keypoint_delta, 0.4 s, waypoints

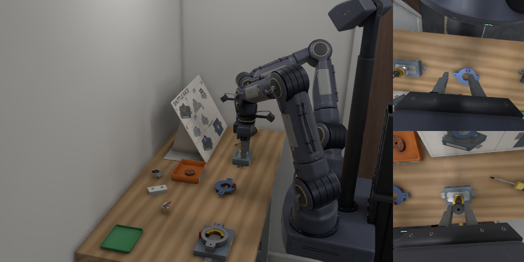R 193 758 1716, 0 100 0, 26 0 97, 26. L 178 738 1496, 0 100 0, -27 0 -96, 48. Base. Camera 1737, 0 40 92, 100 0 0

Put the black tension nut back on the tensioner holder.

R499508500503499508498499490 L500500501500500499500500499 B500500500
